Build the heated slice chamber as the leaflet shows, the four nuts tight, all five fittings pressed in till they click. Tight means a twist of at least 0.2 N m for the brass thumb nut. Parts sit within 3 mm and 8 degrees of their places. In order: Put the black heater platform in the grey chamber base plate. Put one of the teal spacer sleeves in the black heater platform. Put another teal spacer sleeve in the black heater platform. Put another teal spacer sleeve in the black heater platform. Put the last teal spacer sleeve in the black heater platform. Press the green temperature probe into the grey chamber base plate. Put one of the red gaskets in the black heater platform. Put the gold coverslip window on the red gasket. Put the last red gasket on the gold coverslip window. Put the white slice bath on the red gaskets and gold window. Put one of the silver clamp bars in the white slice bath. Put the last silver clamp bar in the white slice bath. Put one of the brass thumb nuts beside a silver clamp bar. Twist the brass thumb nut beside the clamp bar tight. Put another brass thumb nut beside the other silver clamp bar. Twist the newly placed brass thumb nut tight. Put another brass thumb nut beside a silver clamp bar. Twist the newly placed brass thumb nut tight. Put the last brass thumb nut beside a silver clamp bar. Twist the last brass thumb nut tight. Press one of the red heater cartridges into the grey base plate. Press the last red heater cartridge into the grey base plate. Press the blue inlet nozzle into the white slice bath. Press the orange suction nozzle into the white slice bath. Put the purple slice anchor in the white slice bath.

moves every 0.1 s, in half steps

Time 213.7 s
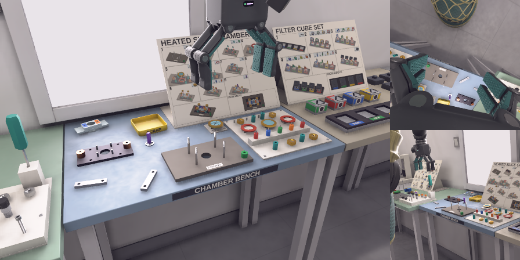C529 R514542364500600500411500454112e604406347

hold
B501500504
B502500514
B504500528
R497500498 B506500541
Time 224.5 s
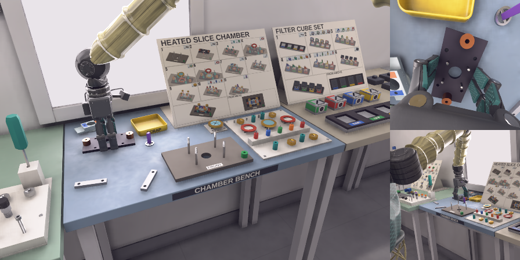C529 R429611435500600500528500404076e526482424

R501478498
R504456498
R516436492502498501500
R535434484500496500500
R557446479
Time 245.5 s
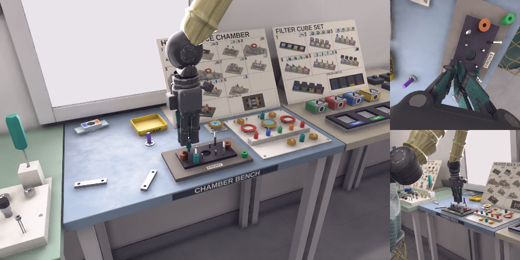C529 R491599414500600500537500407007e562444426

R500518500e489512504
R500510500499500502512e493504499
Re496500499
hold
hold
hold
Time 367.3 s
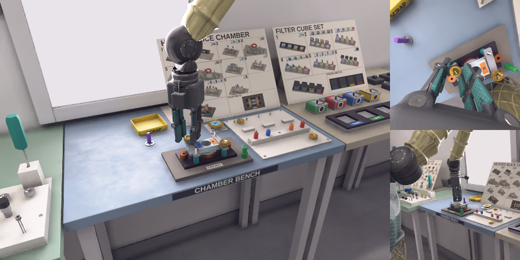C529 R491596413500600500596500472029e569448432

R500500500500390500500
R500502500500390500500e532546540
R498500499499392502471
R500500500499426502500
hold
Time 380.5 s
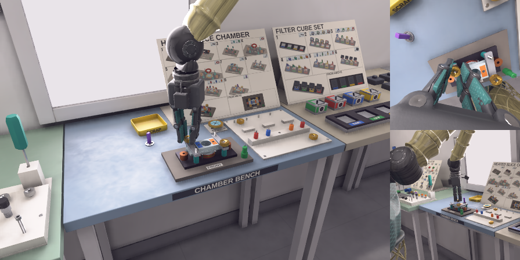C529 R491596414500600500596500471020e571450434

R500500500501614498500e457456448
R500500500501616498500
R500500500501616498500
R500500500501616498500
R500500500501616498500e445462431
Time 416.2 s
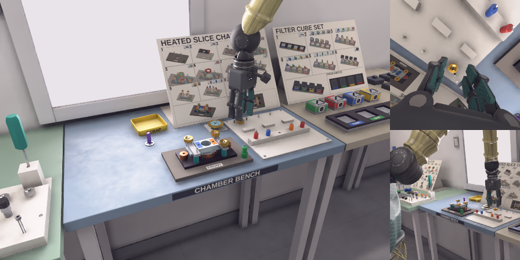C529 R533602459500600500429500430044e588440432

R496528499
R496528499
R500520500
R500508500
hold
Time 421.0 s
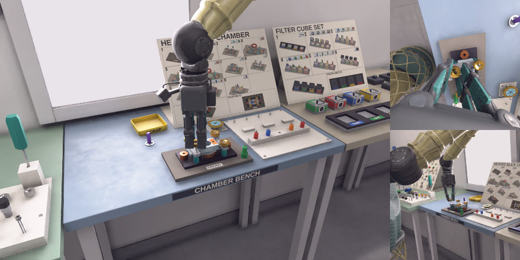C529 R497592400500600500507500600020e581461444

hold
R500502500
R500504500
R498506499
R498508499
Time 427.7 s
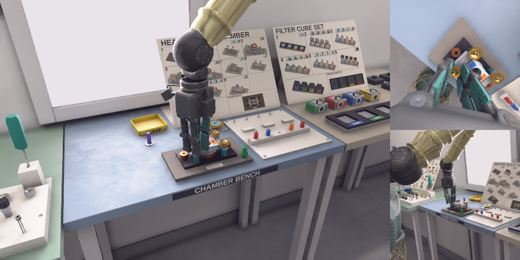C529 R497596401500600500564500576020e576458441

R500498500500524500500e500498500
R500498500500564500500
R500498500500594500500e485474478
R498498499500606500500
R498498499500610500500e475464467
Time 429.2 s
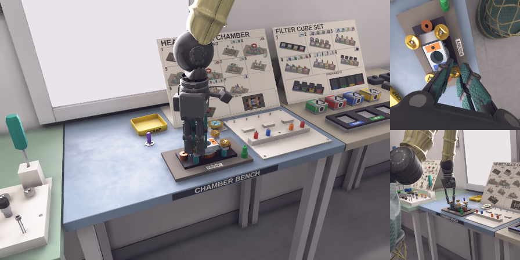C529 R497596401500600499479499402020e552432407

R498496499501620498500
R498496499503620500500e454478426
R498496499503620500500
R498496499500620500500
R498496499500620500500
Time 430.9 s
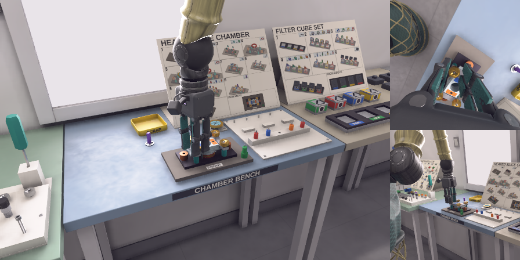C529 R496596401500600500440500580029e533426375

R501500498500404500500
R500500500500386500500
R500500500500386500500
R500500500500386500500e534504554
R500500500500386500500
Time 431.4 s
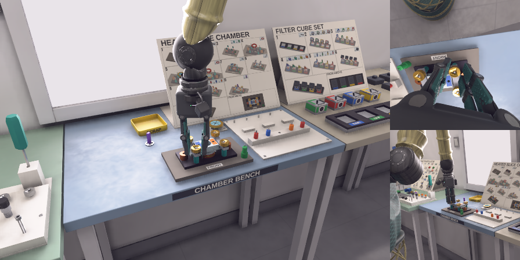C529 R497596400500600499400500494029e540427388

R500500500500386500500e539510561
R500500500500386500500
R500500500500386500500
R501500498500386500500e545522569
R500500497500386500500
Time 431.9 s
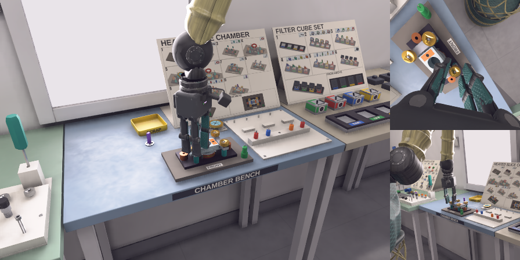C529 R496596401500600500449500414029e551431405

R500500500500386500500
R500500500500386500500e552540579
R500500500499386502500
R502500501499386502500
R501500498500386500500
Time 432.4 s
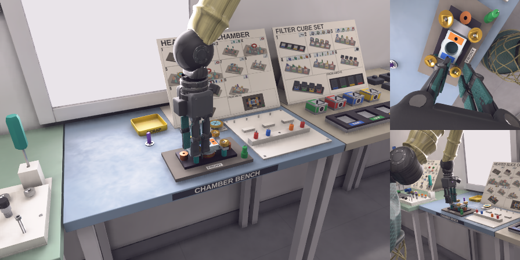C529 R497596401500600500560500420029e564441425

R500500497500388500500e536546554
R500500497500390500500
R500502500500390500500e531546545
R500500500500390500500
R501500498500392500500
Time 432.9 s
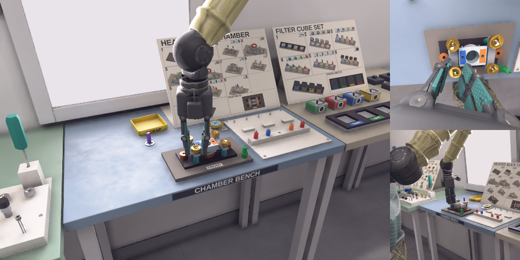C529 R497596401500600500599500511029e573453437

R500498497500396500471e523532529
R498500499500424500500
R500502500498466499500
hold
R500502500500500500500
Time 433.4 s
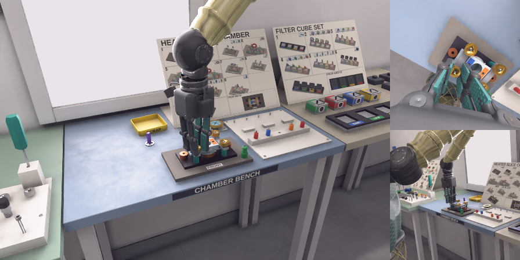C529 R497596401500600500579500561020e576458441

R500502500500528500500
R500502500500570500500e485480483
R498502499500598500500
R498500499500608500500e476466469
R498500499501610498500e473464466
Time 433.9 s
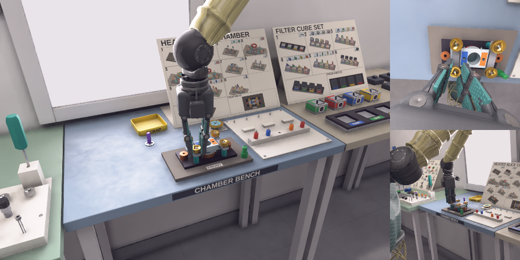C529 R497596401500600499599500513020e573452436

R500500500501610498500
R500500500501610498500e465458454
R498500499503612500500e463458450
R498500499501614498500
R498500499500616500500
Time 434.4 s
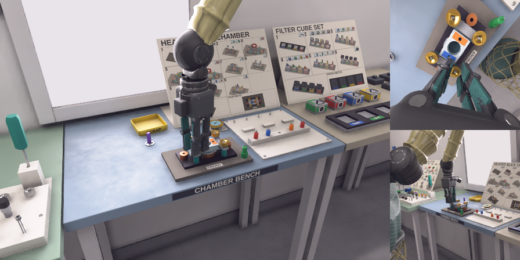C529 R497596401500600499553499415020e564441425

R498500499501618498500
R498500499501620498500e445456421
R498500499503620500500
R498498499503620500500e446466420
R498498499501620498500
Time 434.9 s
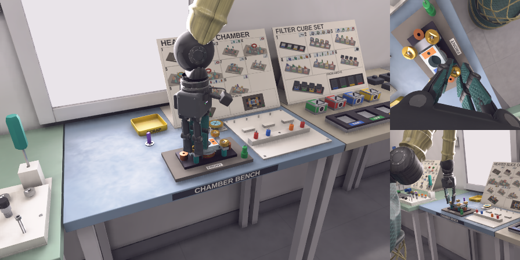C529 R497596401499600499457499410020e551431405

R498498499501618498500
R498498499501618498500
R498498499501620498500
R498498499501620498500
R498498499501620498500e465494442
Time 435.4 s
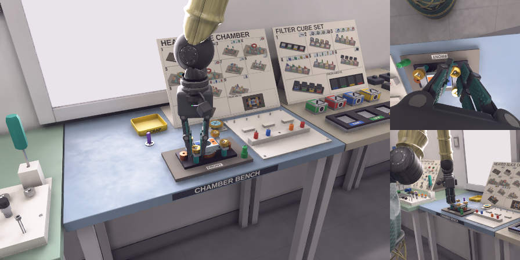C529 R497596401500600499400500500020e539426387

R498498499501620498500
R498498499500620500500
R497498498500616500510
R497498498500578500509
R498498499500532500500
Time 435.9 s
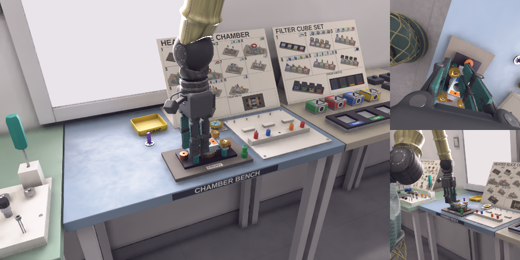C529 R496596400500600500456500590029e532426374

hold
hold
hold
hold
R500500500501450498500
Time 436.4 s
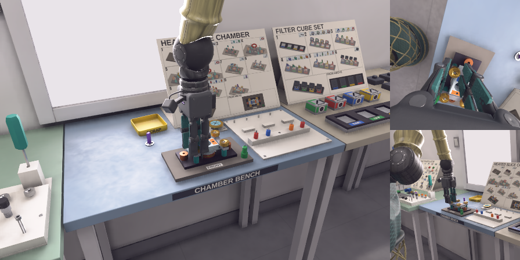C529 R496596400500600500459500591029e532426373

R500500500501400498500
R500500500500382500500e535500558
R502500501500382500500
R502500501500382500500
R501500498500382500500
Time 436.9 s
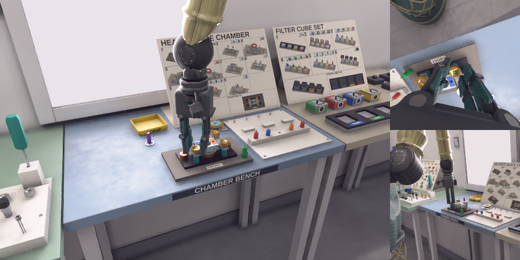C529 R497596401500600500401500511029e539426386

R500500497500382500500e539510564
R500500500500384500500
R500500503500384500500
R500500500500382500500
R501500498500382500500e551528578
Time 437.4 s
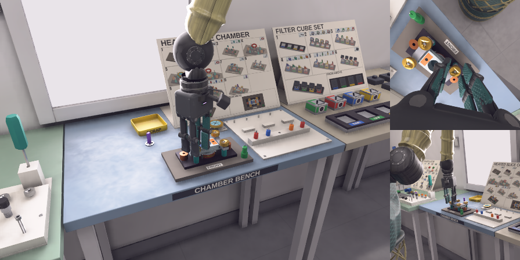C529 R496596401500600500445500416029e550430403

R501500498500384500500
R500500500498384499500
R500500500500382500500
R500500500500384500500e550546570
R501500498500386500500
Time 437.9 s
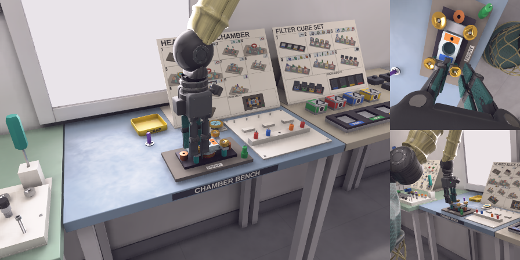C529 R496596401500600500540500408029e564441424

R500500500500388500500e541546558
R498500499500388500500
R500500497500390500500e531544545
R500500497500392500500
R501500498498392499500
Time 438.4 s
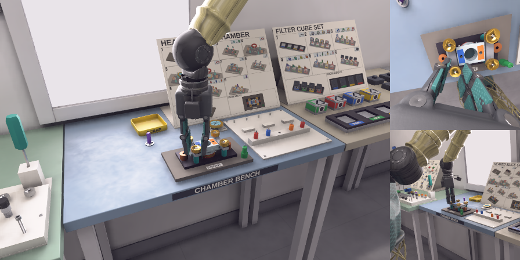C529 R496596401500600500600500499029e573452436

R500500500498392499500e525536533
R498500499499414502471
R500502500499456502500
R501500498500488500500
hold
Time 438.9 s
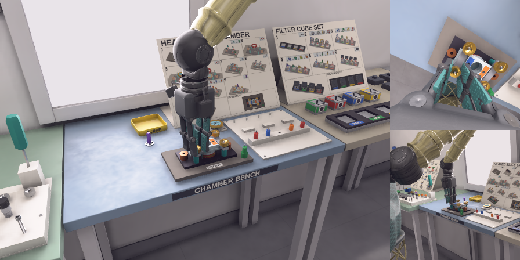C529 R497596401500600500583500556020e576457441

R498498499500520500500
R500498500500562500500e490484487
R498498499500596500500
R498498499501608498500e478466470
R498498499501610498500
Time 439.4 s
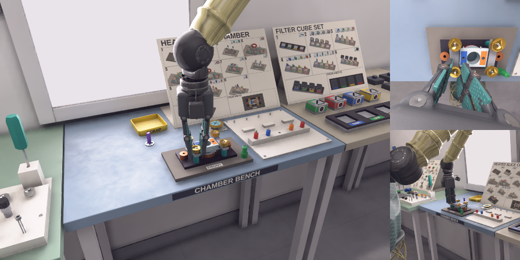C529 R497596401500600499600500509020e573452437

R500498500501610498500e473460461
R500498500501608498500
R500498500501610498500e464458452
R498498499501612498500
R498498499503616500500e455454437
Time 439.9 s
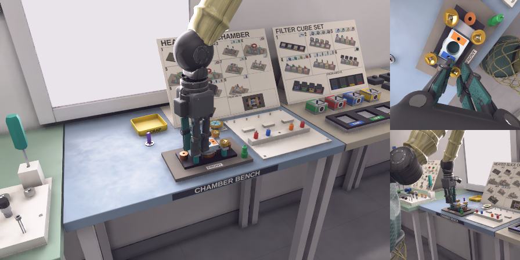C529 R497596401500600499550499413020e564442425

R498498499503618500500
R498498499501620498500
R498496499501620498500
R498496499501618498500
R498496499503618500500e451470423
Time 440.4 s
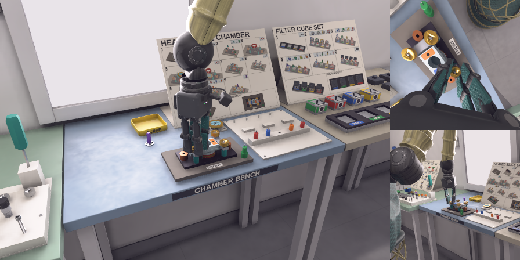C529 R497596401500600499445499417020e551431405

R498496499503620500500
R498496499501620498500
R498496499500618500500
R498496499500618500500
R498496499501620498500
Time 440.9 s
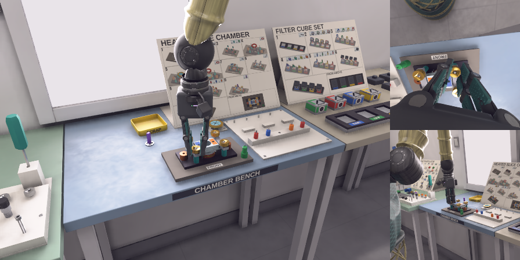C529 R497597401500600499401500513020e540427388

R498496499501618498500e466494440
R497496498501618498500
R498496499500618500500
R497496498500620500500
R497494498500618500500e469502445
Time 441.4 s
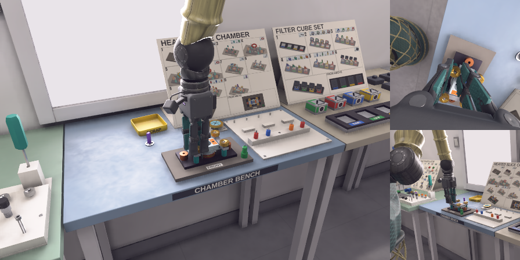C529 R497597401500600499468501595020e531427373

R497494498500584500500
R497494498500536500500
hold
hold
R497494498500524500500
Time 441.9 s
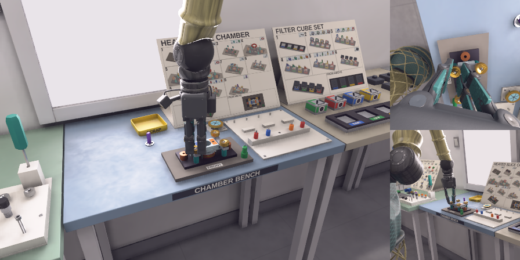C529 R497597401500600500506500600020e528427368

R497494498500548500500
R497494498500556500500
R497496498500554500500
R497496498499536502500
hold
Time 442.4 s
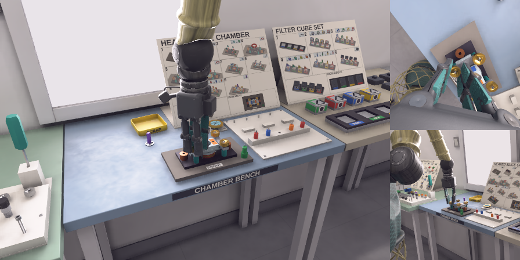C529 R497597401500600500545500589021e524428361

hold
R497496498500502500511
hold
hold
hold
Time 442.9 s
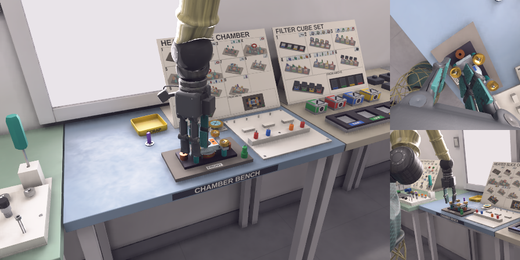C529 R496596400500600500546500589032e524428360

hold
hold
hold
hold
hold
R502500501
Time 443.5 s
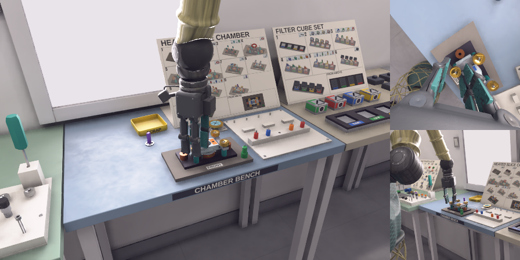C529 R496596401500600500546500589032e524428360

hold
hold
hold
R501484498e512488497
R501468498500496500500e523478487
R504460501500476500500
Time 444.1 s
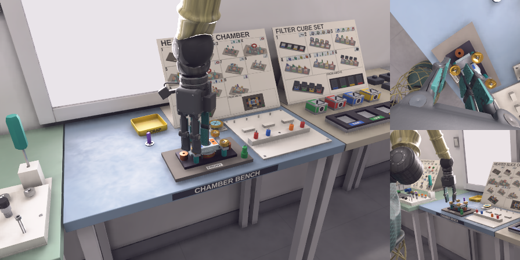C529 R497593401500600500545500589032e526426359

R511464506500454500500
R519476515500434500500
R528486519500422500494
R532494520500418500500
R532498520500416500500
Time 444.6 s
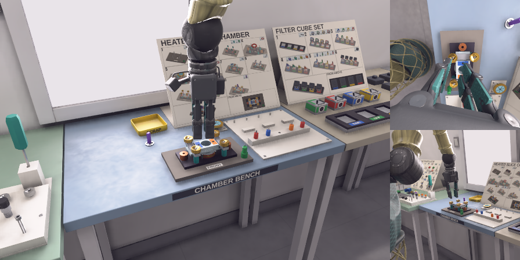C529 R502587405500600500486500599026e538420369

R532500520500416500500e548494568
R532502520500416500500e549496567
R534504522500418500500e547498560
R532504520501418498500e544502555
R532502520501416498500e545502553
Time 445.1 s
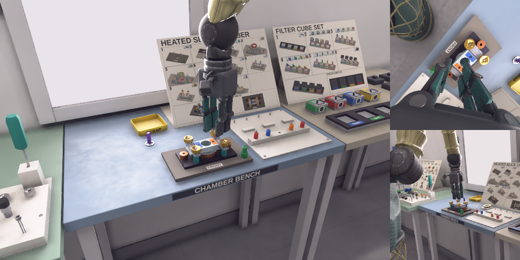C529 R511588410500600500420500560026e551419386

R532502520500416500500
R534504522500416500500
R534504522501418498500
R532504520501418498500
R531502519500416500500e562512557
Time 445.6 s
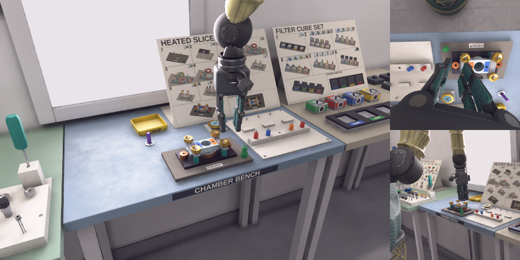C529 R520589416500600500401500486026e564420400

R532502520500416500500e570514560
R534504522500416500500
R534506522501416498500
R532504520501418498500
R532504520500418500500e578528556
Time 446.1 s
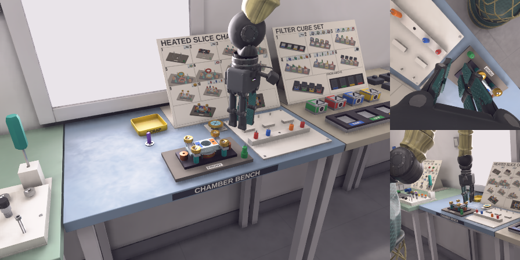C529 R529590422500600500441500419026e583425415

R532508520500418500500e583534560
R531512522500422500500e572536551
R526516518500428500500e559536541
R521522512501440498500e536534536
R515528507501456498500
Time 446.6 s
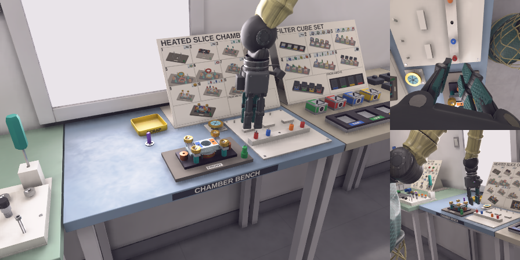C529 R536594427500600500506500400026e601434429

R505526504500476500500
R500518500500492500500
hold
R501500498
hold
